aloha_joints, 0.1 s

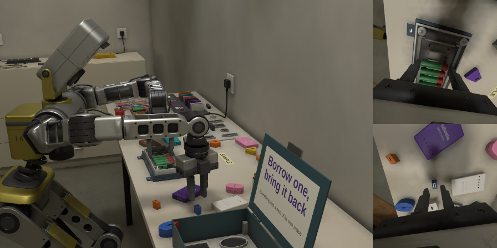R joints 117 48 -122 64 -69 88 -110, 529 -397 860, 0 0 -100, 86 51 0, 28. L joints 97 13 -87 94 97 -94 7, 402 -14 834, 0 0 -100, 97 26 0, 68. Torso joints 230. Base. Camera 516 -1533 1430, -1 95 -30, 100 0 -3
[1.696, 0.222, -1.524, 1.647, 1.698, -1.635, 0.124, 0.62, 2.043, 0.842, -2.125, 1.123, -1.212, 1.540, -1.914, 0.25, 0.230, 0.000, 0.000, 0.000]

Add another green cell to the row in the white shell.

[1.695, 0.221, -1.524, 1.647, 1.698, -1.635, 0.124, 0.72, 2.043, 0.842, -2.125, 1.122, -1.212, 1.540, -1.915, 0.25, 0.230, 0.000, 0.000, 0.000]
